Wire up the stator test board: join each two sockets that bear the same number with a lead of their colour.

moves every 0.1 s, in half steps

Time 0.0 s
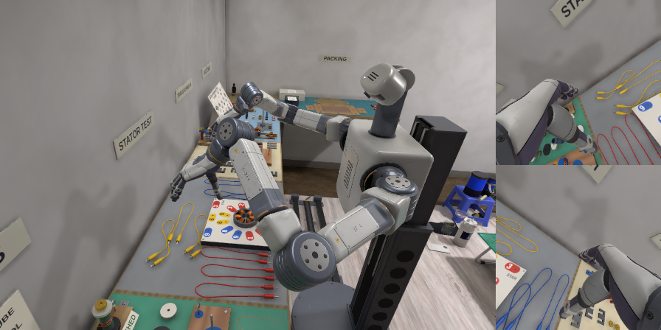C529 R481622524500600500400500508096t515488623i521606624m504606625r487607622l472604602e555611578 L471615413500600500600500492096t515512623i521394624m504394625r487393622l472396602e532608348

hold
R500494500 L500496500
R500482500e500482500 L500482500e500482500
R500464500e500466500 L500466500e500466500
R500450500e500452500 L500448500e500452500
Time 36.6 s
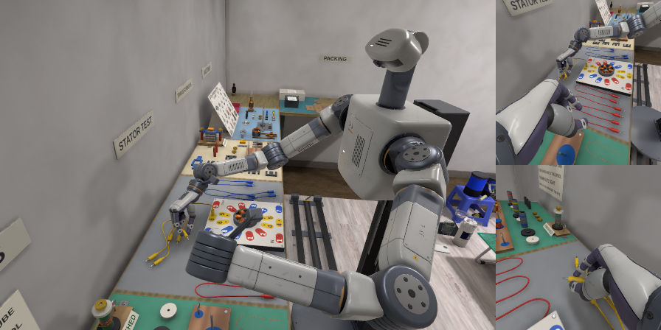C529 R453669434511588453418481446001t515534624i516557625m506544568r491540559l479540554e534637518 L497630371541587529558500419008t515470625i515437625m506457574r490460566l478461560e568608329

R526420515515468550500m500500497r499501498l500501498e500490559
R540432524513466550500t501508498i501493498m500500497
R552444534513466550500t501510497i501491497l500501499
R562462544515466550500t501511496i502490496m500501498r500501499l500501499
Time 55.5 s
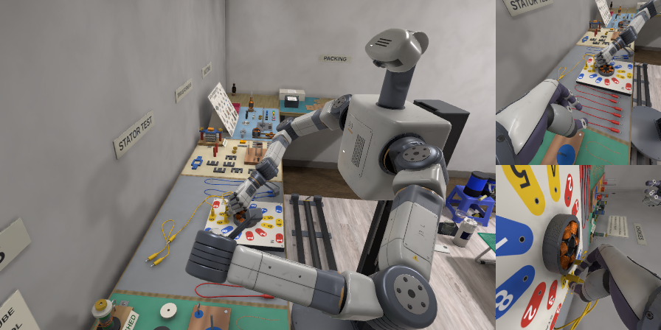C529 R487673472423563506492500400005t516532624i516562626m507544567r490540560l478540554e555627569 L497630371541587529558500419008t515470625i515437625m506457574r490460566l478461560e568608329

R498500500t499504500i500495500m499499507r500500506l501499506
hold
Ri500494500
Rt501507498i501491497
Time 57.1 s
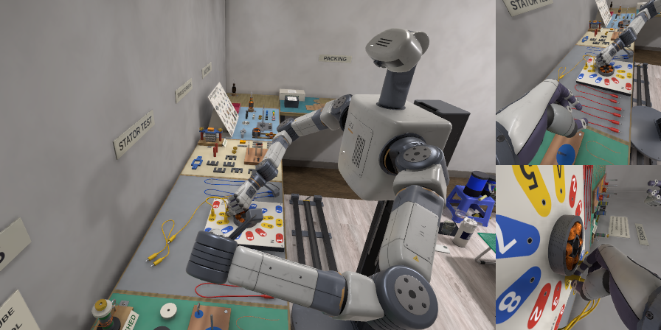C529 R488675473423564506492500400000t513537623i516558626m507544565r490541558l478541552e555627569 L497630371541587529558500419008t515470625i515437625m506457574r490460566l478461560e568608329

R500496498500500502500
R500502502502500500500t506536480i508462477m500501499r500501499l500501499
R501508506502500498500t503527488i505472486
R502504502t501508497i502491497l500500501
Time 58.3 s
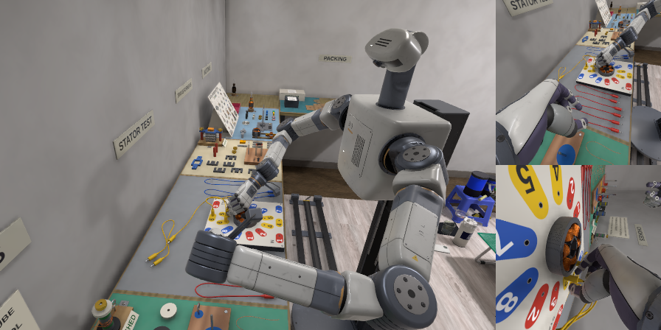C529 R489674472423564506492500400009t515529624i515565626m507543571r490540562l479539556e555627569 L497630371541587529558500419008t515470625i515437625m506457574r490460566l478461560e568608329

R532458497493508497500r500499503
R530436496481518490500m499500502r500500502l500500502e504490509
R517418494470528482500
R499410494462536477500r500501502
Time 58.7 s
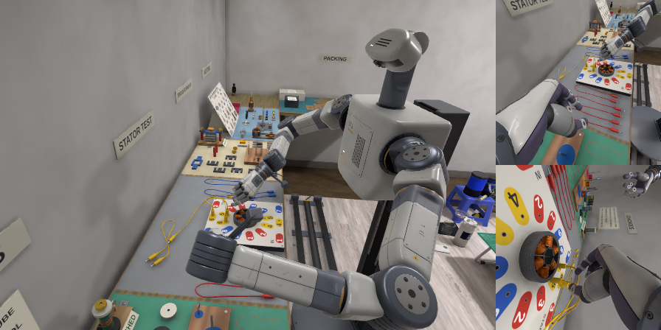C529 R494663472428569507482490402009t515529625i515564625m506543573r490539565l479538558e556625571 L497630371541587529558500419008t515470625i515437625m506457574r490460566l478461560e568608329

R475416489460542474500m500500501l500501501
R451428482458544474500
R431448474456542475500
R420470468456542475500
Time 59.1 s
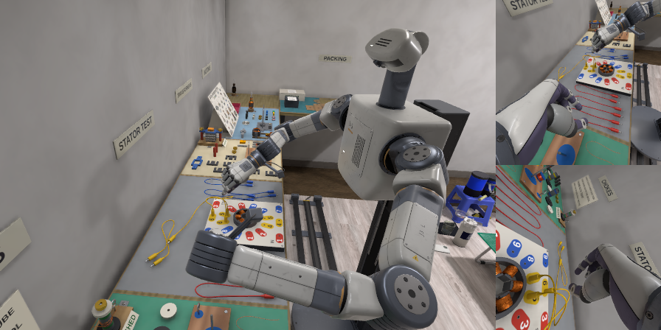C529 R485649468445583502449468420009t515529625i515564625m506543574r490540566l479539559e551628565 L497630371541587529558500419008t515470625i515437625m506457574r490460566l478461560e568608329

R413484467456542475500
R411492466456544475500e464532426
R411496468458542474500
R411498468458542474500
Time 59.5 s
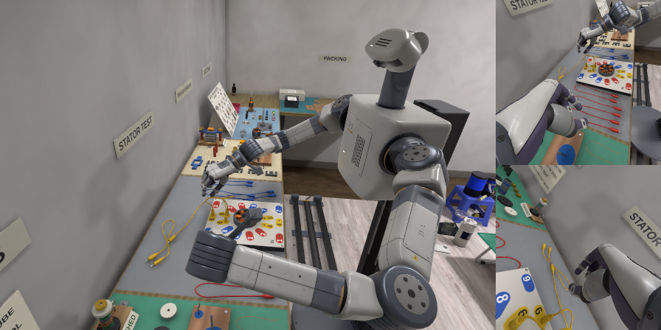C529 R468648461460591490423461450009t515529625i515564625m506543574r490540566l479539559e544634551 L497630371541587529558500418008t515470625i515437625m506457574r490460566l478461560e568608329

R413502467458542474500
R413506467456544475500
R418516468458544474500
R420532470456544475500
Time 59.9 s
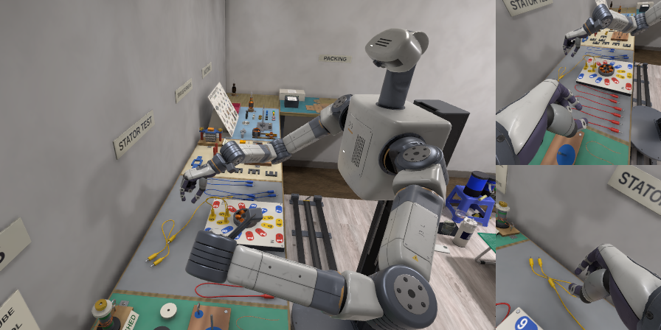C529 R452650454472592472406467486009t515529625i515564625m506543574r490540566l479539559e539639534 L497630371541587529558500418008t515470625i515437625m506457574r490460566l478461560e568608329

R433550473458542476500
R446568479458542476500
R462580484458544476500e515526436
R475590489458544474500
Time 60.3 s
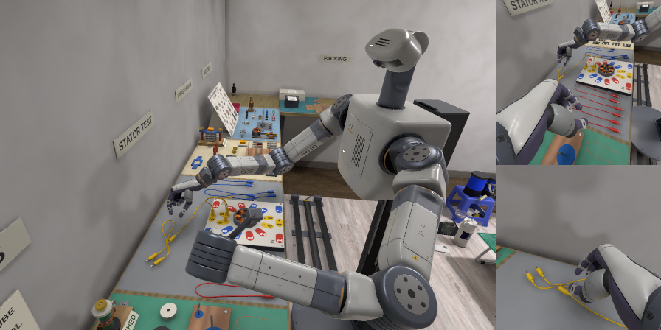C529 R443660449477587456403483517009t515529625i515564625m506543574r490540566l479539559e540644519 L497630371541587529558500418008t515470625i515437625m506457574r490460566l478461560e568608329

R484588491463538479500
R490584492472528485500
R492560493484516491500
R497532496
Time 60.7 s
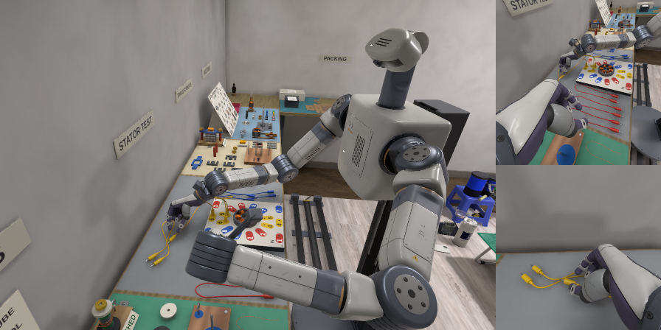C529 R440677447477579443408500539009t515529625i515564625m506543574r490540566l479539559e544648511 L497630371541587529558500419008t515470625i515437625m506457574r490460566l478461560e568608329

hold
hold
hold
R496516491
R490532482500502500500
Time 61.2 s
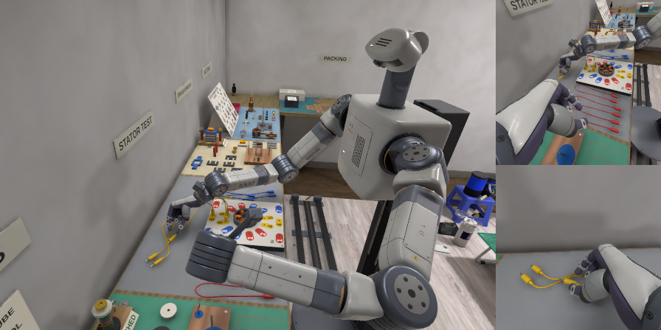C529 R440677447476579443408500539009t515529625i515564625m506543574r490540566l479539559e544648510 L497630371541587529558500419008t515470625i515437625m506457574r490460566l478461560e568608329

R492538479
R493530487t500506500i500497501
R497520496
R500512500i500495500
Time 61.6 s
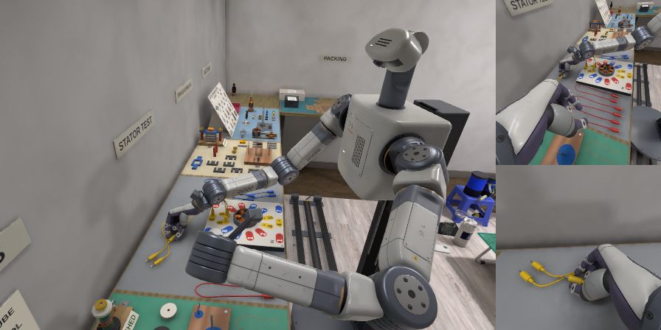C529 R439683444476579443408500539004t515533625i515562626m506543574r490540566l479539559e544647506 L497630371541587529558500419008t515470625i515437625m506457574r490460566l478461560e568608329

Rt500505500i500494500
Rt500505500i501493500
Rt500503500i501492500
Rt500506498i501491497
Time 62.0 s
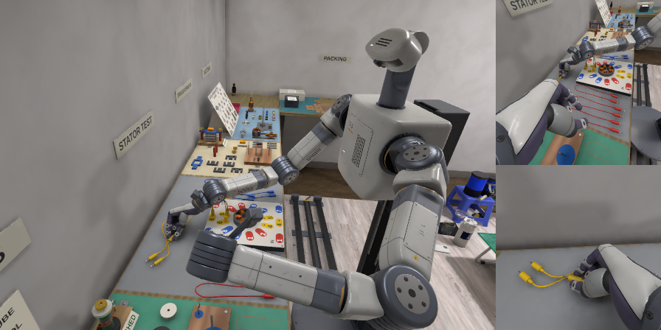C529 R439683444475578443408499540000t515536625i516559627m506543574r490540566l479539559e544647506 L497630371541587529558500419008t515470625i515437625m506457574r490460566l478461560e568608329

Rt501514496i502484495m500500497r500500498l500500498
R504500497502500498500t502521493i504478491r500500497l501500497
R506482499504498499500i504477491m500500497
R506456499511494502500t502521492m500500497r500500497l501501497
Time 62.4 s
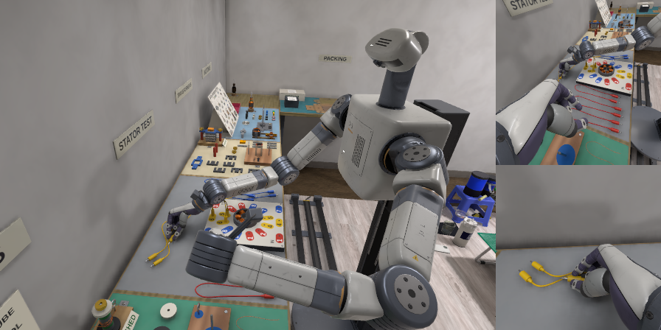C529 R439682444476579444408499539000t513538625i521557627m506543571r490540563l479539557e544647506 L497630371541587529558500419008t515470625i515437625m506457574r490460566l478461560e568608329

R506432501517488505500t503519493i499480492m500500497r500500497e482486522
R501406487528482508500t505515495i498485494m500500497l500500498e464468514
R490386463539476512500t505510497i497490496m500500497r500500497l500500498
R490372445546470513500
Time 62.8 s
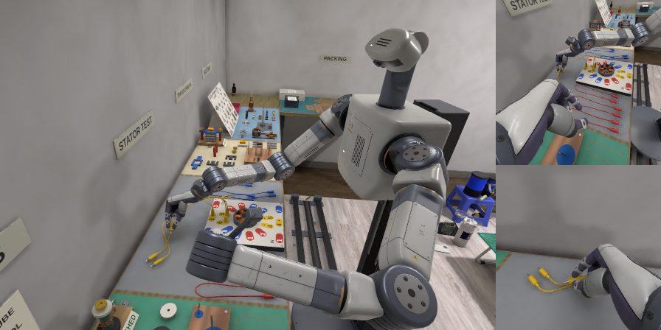C529 R439666442476587456405489528000t510538625i518556626m506543568r490540560l479540554e538642508 L497630372541587529558500419008t515470625i515437625m506457574r490460566l478461560e568608329

R507376445550468512500t506511497m500501499r499501499l500501500
R538402459550470512500
R571432471548470514500t504514496i502486496
R597464484548470514500t502515495i502485495e497500525
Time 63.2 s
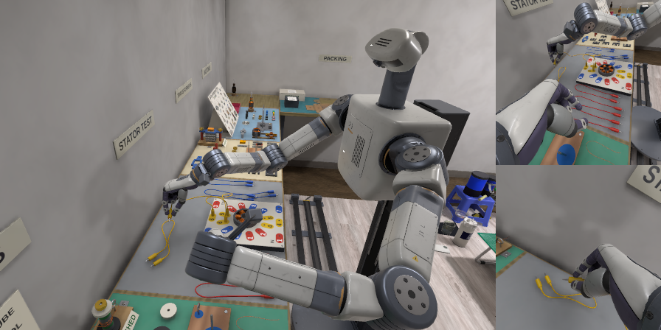C529 R445646434475595482403475502000t512537625i516556626m506544567r490541560l478541554e531633505 L497630371541587529558500419008t515470625i515437625m506457574r490460566l478461560e568608329

R609484493548468514500t502517495i502484494m500500499r500501499l500500499
R615492500550468514500t502518494i502483493
R622496509550468512500t503519494i503482493m500500498r500501498
R628496518550470512500t504521493i503482493l500501499e506506540
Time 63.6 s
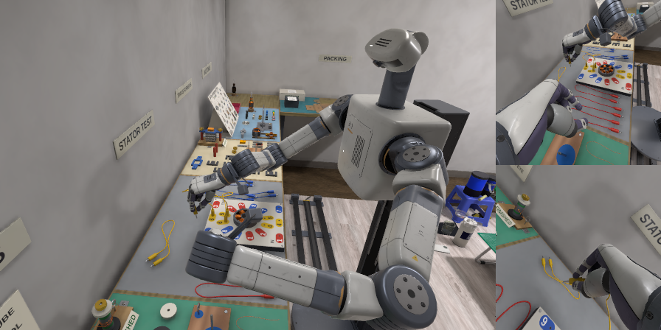C529 R467643434466594507409469472000t509537625i516554626m506544566r490542559l478541553e532635511 L497630371541587529558500419008t515470625i515437625m506457574r490460566l478461560e568608329

R637498528550470512500t505521492i503481492m500500498r500501498e505502542
R641498538550470514500e503500542
R649498548550470512500t508518494m500501498l501500499e504500540
R649510556550470512500i498495497r500501499e506502540
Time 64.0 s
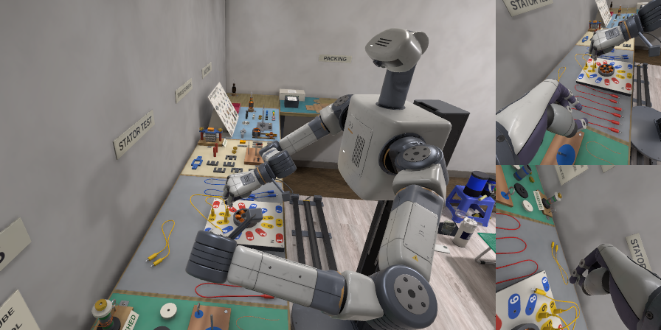C529 R490642440455585526419473448000t511552620i521540621m506544564r490543557l478542552e533635520 L497630371541587529558500419008t515470625i515437625m506457574r490460566l478461560e568608329

R651534564550470512500t506505499i498498499e513508542
R627568569550470512500t505505498i498496498l500500499e521514553
R592602568548472512500e528512564
R559614567543476509500i501494497e529508570
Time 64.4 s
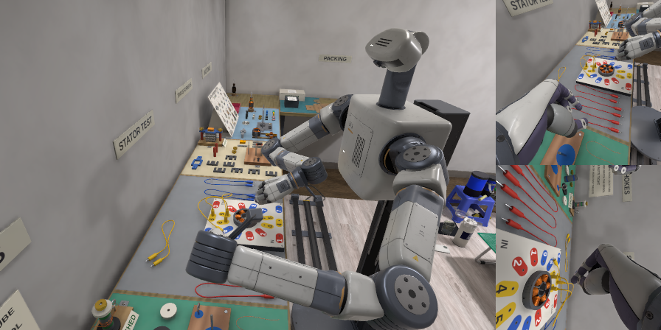C529 R516650453441569542433487426000t508552620i518541621m506546563r490543556l478542551e536637530 L497630371541587529558500419008t515470625i515437625m506457574r490460566l478461560e568608329

R542602565532480507500t508502500i500498499m500500499r500500498l500501499
R535576558519488504500t507494503i500506503m500500498r500501498
R528556547508494500500t506493503i500507504m500499501r500499500l501500501
R519534531m500499503r500499503l501499503
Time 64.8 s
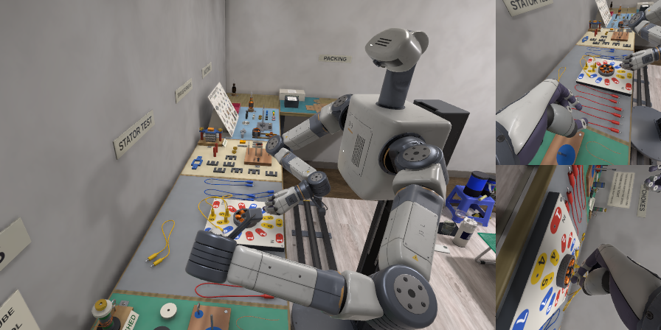C529 R525669467432557546443499418000t508550620i519543623m506545562r490544555l478542550e542638541 L497630371541587529558500419008t515470625i515437625m506457574r490460566l478461560e568608329

Rt505495502m500499504r500498504l501498503
R500506502i501504502m500499504r500499503l501499503
Rr500499502
R500500500t504496502i501505502m500499503r500499502l500500502
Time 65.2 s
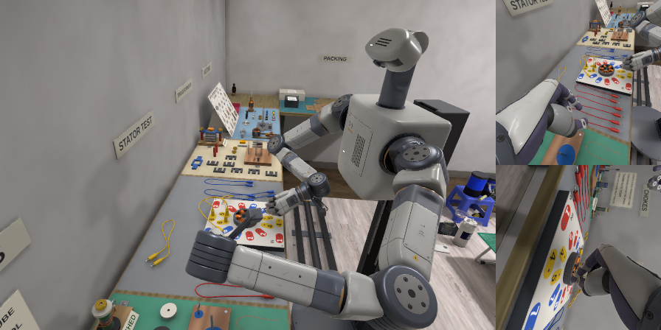C529 R525671468432557546443500418000t509549621i520544623m506544567r490542559l479541554e543638543 L497630371541587529558500419008t515470625i515437625m506457574r490460566l478461560e568608329

Rm500500503r500499503l500499503
Rm500500504r500499503
Rr500500503l500499502
Rt503496502m500500502r500500502l500500502
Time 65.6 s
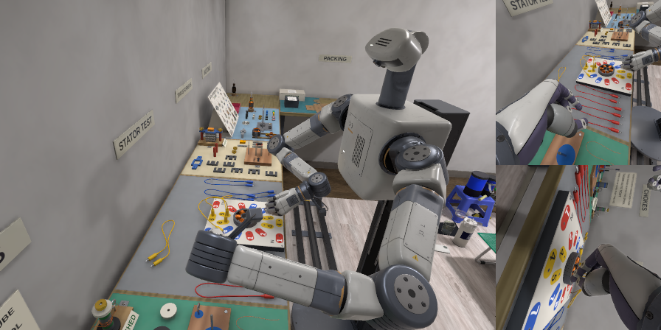C529 R526671468433557546443500418000t509549621i520544624m506544570r490541562l479540556e543638543 L497630371541587529558500419008t515470625i515437625m506457574r490460566l478461560e568608329

Ri501505502m500500501
Rm500500501
Ri501505502m500500501r500500501
Rt502496501
Rm500500501
hold
Rt502498501i501503501
Ri501502501m500500499r500500499l501500499
Rt502499500i501501500m500500498r500500498
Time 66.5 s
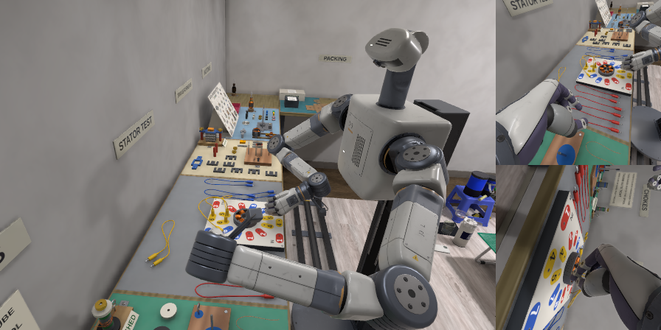C529 R526671468433557546443500418000t509547621i521547624m506544572r490541564l479540558e543638543 L497630371541587529558500419008t515470625i515437625m506457574r490460566l478461560e568608329

R498480500494500493500t502497501i501503501r500500499
R494448501486502481500t502490501i500508502m500500501r500500501l500500501e487478515
R476414491475504468500t502484502i499517504m500500503r500500502l500500502e473460518
R453392471467504460500t502483501i499517503e461450508
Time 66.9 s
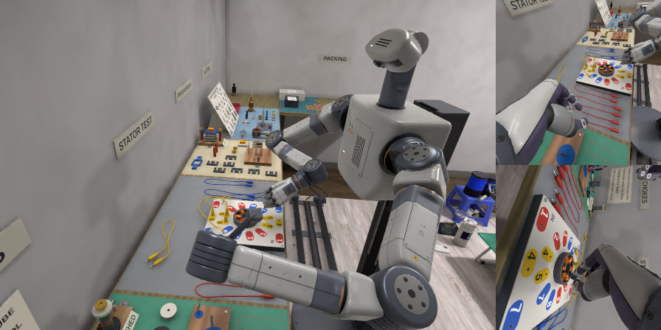C529 R523660467443571540442499419000t511536622i521553626m506543573r490541565l479540559e541634546 L497630371541587529558500419008t515470625i515437625m506457574r490460566l478461560e568608329

R440386470464504454500t501489501i498515502r500500502
R442390488463504453500t501496501i498510500
R429416493463504453500t502499501i498509500
R397444479461504453500i498504499
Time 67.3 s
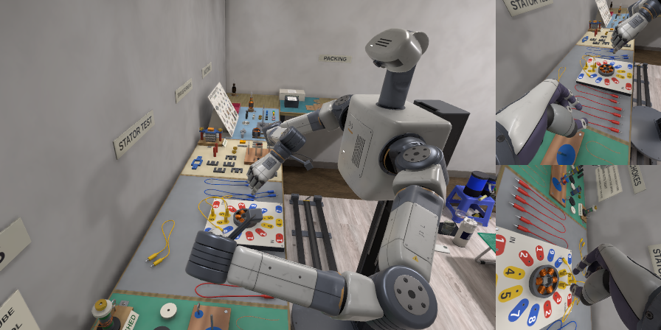C529 R511642462470593521439498421010t512529623i518564627m506544574r490541566l479540559e536624550 L497630371541587529558500419008t515470625i515437625m506457574r490460566l478461560e568608329

R372472464459504451500i499501499
R365490461459504451500t501500501i498499499
R368506465461504451500
R379522470461504453500t501501501
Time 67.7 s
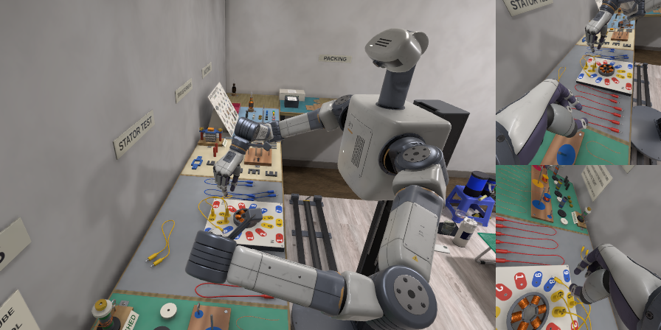C529 R486640454502600495436498423010t513529624i516564626m506544574r490541566l479540559e533622547 L497630371541587529558500419008t515470625i515437625m506457574r490460566l478461560e568608329

R402550480461504453500i499500499
R428582489461504453500t501501500
R461610500461504453500t501500500
R489622508464506454500
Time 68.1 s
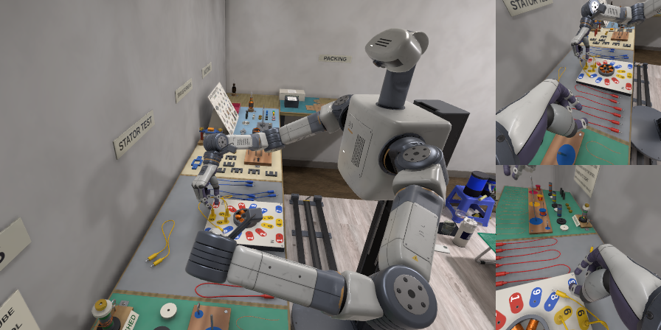C529 R475655452533589470434499425008t514530624i516564625m506544574r490541566l479540559e533628540 L497630371541587529558500418008t515470625i515437625m506457574r490460566l478461560e568608329

R509614512470504463500
R515594511481502475500
R511562506489502488500
R507530503
